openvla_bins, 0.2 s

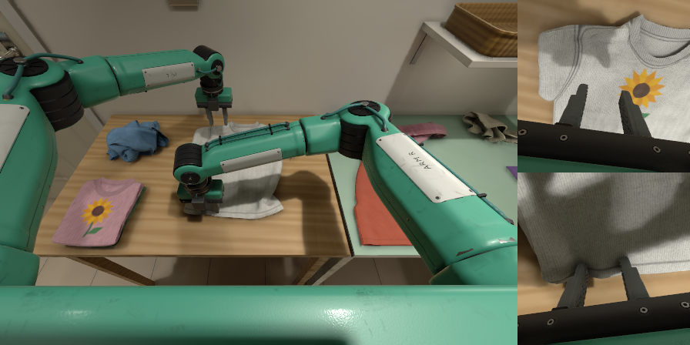R -151 109 634, 0 61 79, 100 0 0, 40. L -144 -184 757, -1 60 80, 100 0 1, 40. Base. Head 0 53. Camera 591, 0 -60 -80

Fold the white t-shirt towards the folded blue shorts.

128 129 129 128 128 128 93 128 128 128 128 128 128 94 128 128 128 128 128
